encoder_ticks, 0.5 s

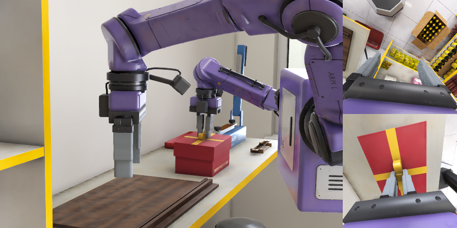R joints 139 112 65 85 -59 -137 -46, 306 -696 961, 3 -4 -100, -95 31 -4, 17. L joints 164 46 29 115 -21 -94 67, 426 252 1076, 0 0 -100, 0 100 0, 94. Torso joints 721. Base. Camera 294 1179 1290, 6 -99 -14, -100 -7 1
3626,3318,2791,3020,1382,492,1521,17,3911,2569,2382,3361,1811,983,2811,94,721,0,0,2048

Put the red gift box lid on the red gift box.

3622,3299,2759,2980,1394,509,1502,11,3911,2569,2383,3361,1812,983,2812,94,721,0,0,2048
